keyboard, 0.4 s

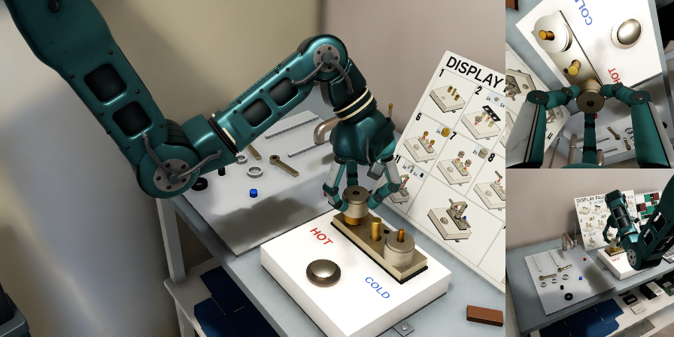R 146 579 700, 0 100 1, -89 0 46, 37, tips 0 -26 151, 24 14 152, -24 14 152. Base. Camera 693, -2 59 80, 100 4 0

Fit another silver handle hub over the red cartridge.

> f9 x15
